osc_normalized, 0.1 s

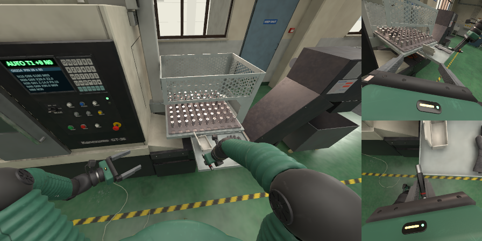R 472 -161 178, 27 11 -96, 37 -93 0, 19. L 456 255 232, 65 -70 -29, -74 -67 -3, 110. Base. Head 0 42. Camera 119 -3 827, 74 0 -68, 0 -100 0

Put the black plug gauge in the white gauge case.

[0.000, 0.000, 0.000, 0.000, 0.000, 0.000, 1.00, 0.000, 0.000, 0.000, 0.000, 0.000, 0.000, -1.00, 0.100, -0.071, 0.042, 0.000, 0.000]
